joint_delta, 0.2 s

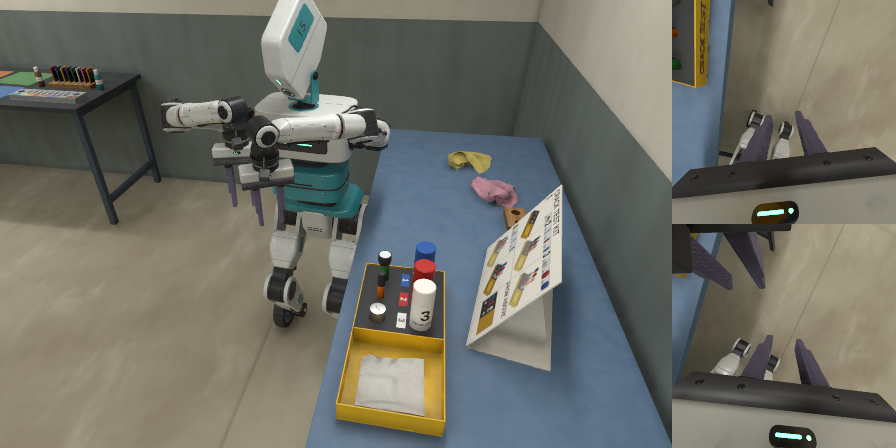R joints 112 17 -82 82 -75 102 -133, 472 -43 213, 10 4 -99, 36 -93 0, 42. L joints 119 6 -106 49 -55 102 73, 535 64 213, -9 -5 -99, 52 -86 0, 42. Torso joints 280. Base. Camera 1451 516 888, -79 -23 -57, -28 96 -1

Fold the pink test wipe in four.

R499499499496500500497500 L498497499493500502497500 B474500500
